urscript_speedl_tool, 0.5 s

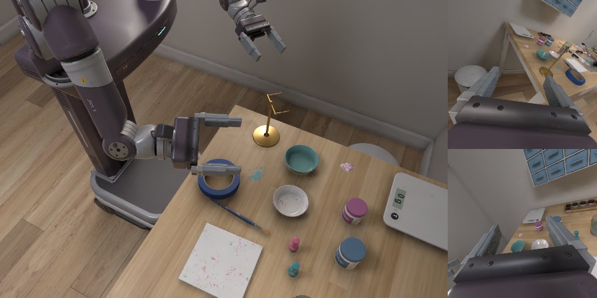R 20 589 425, 100 7 -1, -3 22 -97, 94. L 138 742 895, 52 29 -80, -79 -19 -58, 94. Camera 1610, 0 82 58, 100 0 0

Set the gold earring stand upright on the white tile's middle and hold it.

speedl(in_tool([-0.023, -0.018, 0.007, 0.03, -0.20, 0.11]), a=5) # right
rq_move(103) # right
speedl(in_tool([0.000, 0.000, 0.000, 0.00, 0.00, 0.00]), a=5) # left
rq_move(0) # left
